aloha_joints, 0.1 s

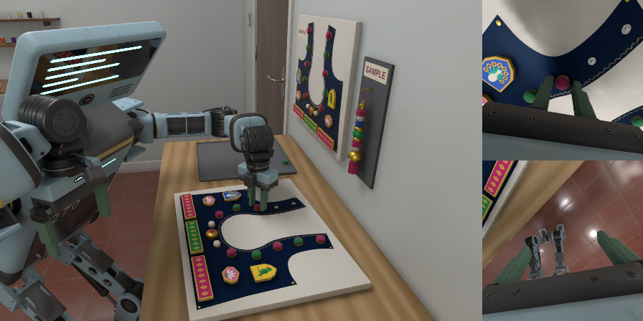R joints 151 52 -76 126 -56 107 -99, 358 -213 218, 0 0 -100, 0 -100 0, 110. L joints 118 44 -76 99 -93 100 -56, 544 235 40, 0 0 -100, 94 -34 0, 32. Torso joints 282. Base. Camera 811 -576 590, -33 84 -43, 93 36 -1
[2.062, 0.771, -1.322, 1.734, -1.631, 1.749, -0.973, 0.29, 2.627, 0.903, -1.332, 2.194, -0.978, 1.860, -1.728, 1.00, 0.282, 0.000, 0.000, 0.000]

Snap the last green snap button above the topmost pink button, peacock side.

[2.086, 0.773, -1.308, 1.731, -1.609, 1.776, -0.985, 0.29, 2.627, 0.903, -1.332, 2.194, -0.978, 1.860, -1.727, 1.00, 0.282, 0.000, 0.000, 0.000]
